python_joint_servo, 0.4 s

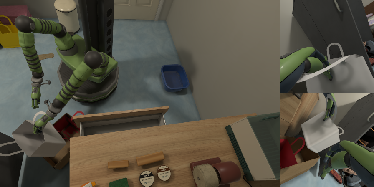R joints -37 49 -20 126 -4 -44 -9, 595 28 429, 35 12 -93, 77 52 36, 32, tips 15 17 147, 23 64 144, 6 64 144. L joints 5 27 1 116 11 -26 -26, 725 267 564, 42 -5 -90, -91 -4 -42, 0, tips 15 -32 146, 24 -46 144, 7 -46 144. Torso joints 38. Camera 718 833 1783, -47 -14 -87, -56 81 17
right.servo_j([-0.651, 0.861, -0.347, 2.198, -0.075, -0.764, -0.154])
right.gripper.move(0.032)
right.move_thumb(0.015, 0.017, 0.147)
right.move_index(0.023, 0.064, 0.144)
right.move_middle(0.006, 0.064, 0.144)
left.servo_j([0.079, 0.464, 0.011, 2.018, 0.188, -0.455, -0.453])
left.gripper.move(0.000)
left.move_thumb(0.015, -0.032, 0.146)
left.move_index(0.024, -0.046, 0.144)
left.move_middle(0.007, -0.046, 0.144)
torso.move(0.038)

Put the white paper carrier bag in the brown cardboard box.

right.servo_j([-0.651, 0.860, -0.348, 2.198, -0.075, -0.763, -0.155])
right.move_thumb(0.015, 0.017, 0.146)
right.move_index(0.023, 0.063, 0.144)
right.move_middle(0.006, 0.063, 0.144)
left.servo_j([0.053, 0.580, -0.021, 1.899, 0.261, -0.502, -0.473])
left.move_thumb(0.015, -0.036, 0.146)
left.move_index(0.023, -0.044, 0.143)
left.move_middle(0.006, -0.045, 0.143)
